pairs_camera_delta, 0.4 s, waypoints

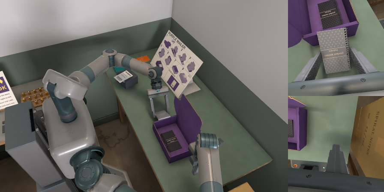R 236 349 998, 0 68 74, 36 69 -63, 0. L 106 111 1349, 16 96 23, -97 20 -14, 79. Base. Camera 1118, -1 -68 -74

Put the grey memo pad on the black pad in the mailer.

R: position x=+0 y=+0 z=+0 rotation rx=+0.1 ry=+0.0 rz=+0.0 grip=+1 | L: position x=-5 y=-25 z=-55 rotation rx=+23.2 ry=-9.1 rz=+1.7 grip=-10 | base forward=+0 left=+0 turn_left=+0.0
